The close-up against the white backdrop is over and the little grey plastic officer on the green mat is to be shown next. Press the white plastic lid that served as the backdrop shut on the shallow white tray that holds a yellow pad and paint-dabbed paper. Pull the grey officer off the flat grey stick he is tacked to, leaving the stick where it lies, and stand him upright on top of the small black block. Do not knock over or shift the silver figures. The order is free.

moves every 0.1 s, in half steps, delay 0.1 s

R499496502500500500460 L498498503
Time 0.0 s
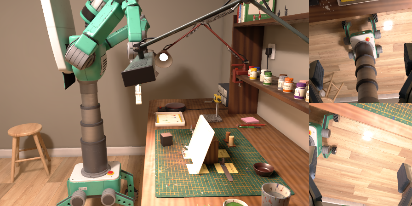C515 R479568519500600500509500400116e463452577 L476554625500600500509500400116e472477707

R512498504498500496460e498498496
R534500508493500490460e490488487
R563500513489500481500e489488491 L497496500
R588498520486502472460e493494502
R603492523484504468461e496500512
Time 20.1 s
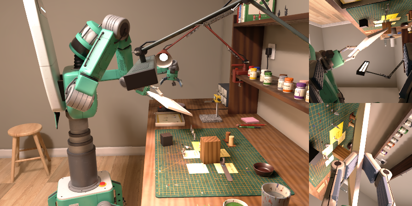C515 R504577578585534460539408507006e453488552 L522575645487543411599510491116e446563706

R492530560513464493500e508518532
R491530561513464493500e510520533
R492532560515464494500e529530525
R492532560515464494500e546538515
R492530560514464491500e540540520
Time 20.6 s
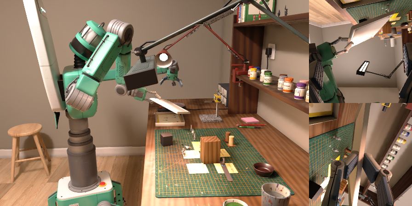C515 R502587596595531497531405506006e459495560 L522575645487543411599510491116e446563706

R492530560514464491500e533542526
R492530560513464493500e544548518
R492530560513464493500e544548518
R492530557513466493500e532546524
R491530548512470494500e533548520
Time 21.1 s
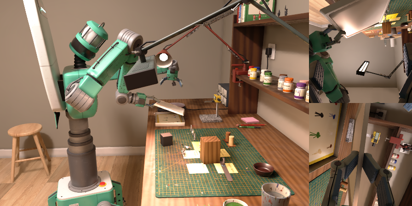C515 R500596612592523531523403503006e468507566 L522575645487543411599510491116e446563706

R491530538509478494500e540552510
R495532519505488496500e534550511
R495534506503494500500
R497520500
hold
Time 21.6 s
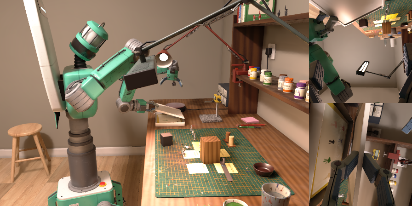C515 R499605618588519543521402500006e474517570 L522575645487543411599510491116e446563706

hold
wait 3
R499498494
hold
hold
hold
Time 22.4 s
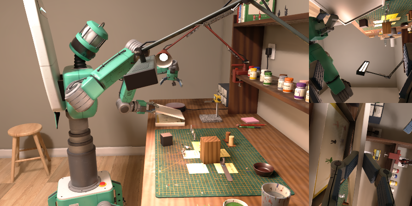C515 R499605618588519542521402500006e474517570 L522575645487543411599510491116e446563706

R499508494506502492500 L496504489503506492460
R499516489511502486500 L493512480507512485460
R499520489509502484500 L492520471509518479460
R497516490509502489500 L492524468511520476500
R498514493 L491526466512522474460
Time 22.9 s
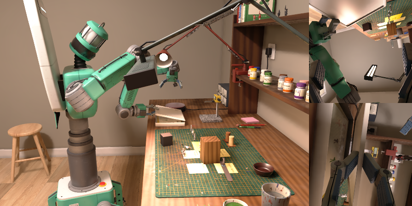C515 R499609616590508542512401494006e475526576 L521580640483550415598497479094e447563703

R498510496 L493526467512524474460
R500504497 L493526467512524474460
L491526466513522473460
L492526464512522471460
L491526466512524471460
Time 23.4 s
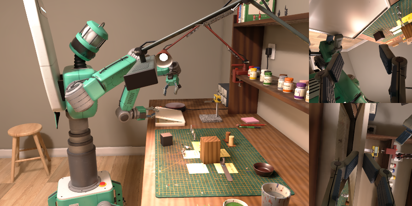C515 R499611616590508542512401493006e476528577 L520587632481563425589480460048e450563699

L493526467512524474463
L493526467512522474500
L493526467512522474500
L493526467512522474500
L494526468511520476500
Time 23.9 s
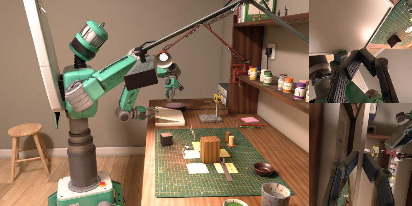C515 R499611616590508542512401493006e476528577 L518595623483576437570464438000e452563695

L495530474509516479500
R498498499 L495534484505510486500
L496540492503506492500
L497542498
L498542499
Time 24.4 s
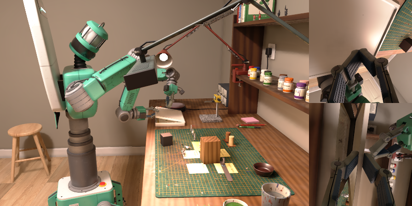C515 R499611616590508542512401493006e476528577 L517604619486580442559460430000e452565694

L498532499
L498522499
hold
L498500499
hold
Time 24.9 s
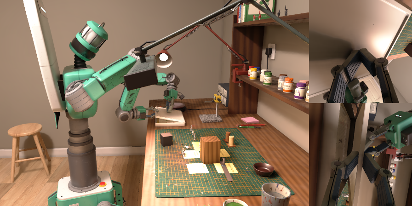C515 R499611616590508542512401493006e476528577 L517611619486580442560460430000e452569694

hold
hold
hold
L500498497
hold
hold
hold
R498496499501500498510
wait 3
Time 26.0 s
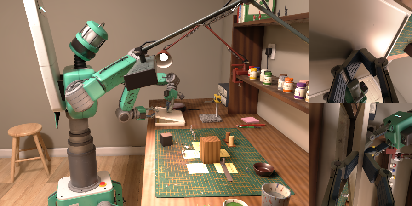C515 R499611616591507542511401493006e475528577 L518611619486580442560460430000e452569694

hold
hold
R498500499494500505500 L497500498
R498506499486498515500 L494510498
R498508499480498520500 L494514498
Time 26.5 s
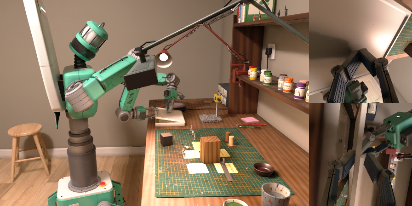C515 R499611616590511542514401496016e475526576 L517612619486580442560460430000e452570694

R498506499479498521500 L496510499
R494502501479498521500
R490498500481496521500
R484496501486498515500
R481494498 L498504499
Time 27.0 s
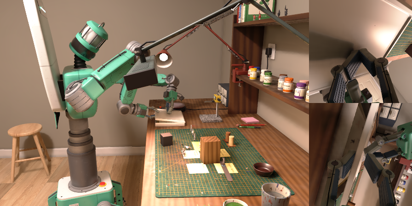C515 R498613616586533540531406513017e475518570 L517613619486580442560460430000e452570694

R478498499499500502500e504506498 L498506499
R477502497e514516498 L498510499
R477508497e517524501 L498512499
R476510499e518528503 L498514499
R474506498e513522503 L497512498
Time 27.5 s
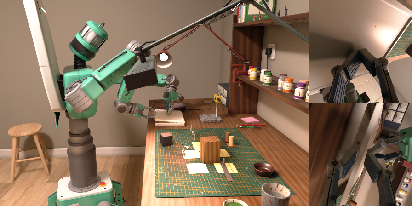C515 R492615616584537539533407516016e477521570 L517615619486580442560460430000e452571694

R475492493
R477480490
R482472491
R486474495
hold
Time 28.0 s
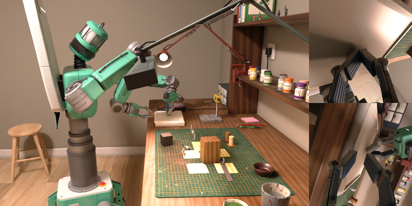C515 R487612615584537539533407516016e476520570 L517615619486580442560460430000e452571694

hold
hold
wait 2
L497510498
L497516498
L497522498
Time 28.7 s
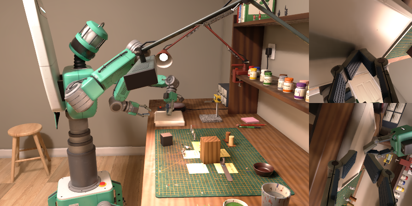C515 R486611615584537539533407516016e476518569 L517615619486580442560460430000e452572694

R500498497 L497526498
L497530498
L497536498
L497538498
L497540498
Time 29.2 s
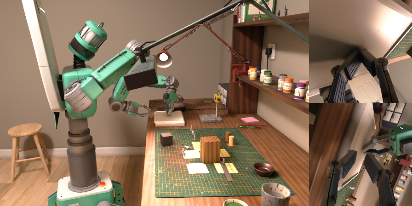C515 R486610615585536539533407516016e476518569 L517616619487580441559459431000e452572694

L497540498
L497542498
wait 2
R501478498500502503484 L497520498
R500460500504504505500 L496496499
R494466501507512513500 L492468501500498503500
